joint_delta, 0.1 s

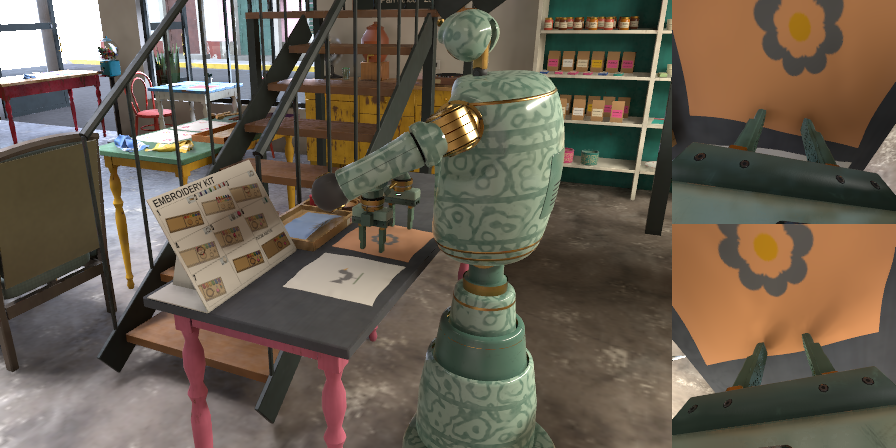R joints 64 40 -95 124 87 -101 32, 311 -136 857, 0 0 -100, 100 -5 0, 50. L joints 66 28 -96 117 90 -102 31, 321 77 857, 0 0 -100, -100 5 0, 50. Torso joints 370. Base. Camera -316 1553 1520, 43 -84 -35, -89 -45 -2

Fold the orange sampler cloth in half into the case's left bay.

R497500500497495503497500 L495500498498493503498500 B500500500
